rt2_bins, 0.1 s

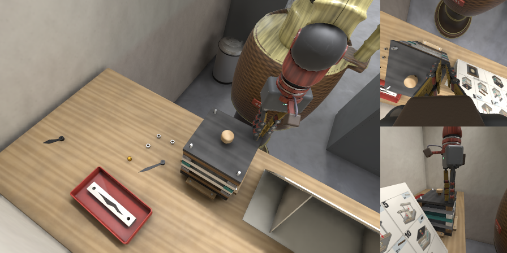R 409 62 194, -1 0 -100, -51 86 0, 12. Base. Camera 813 65 695, -48 -27 -83, -60 80 8

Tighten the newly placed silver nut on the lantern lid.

0 128 128 128 128 128 128 203 128 128 128
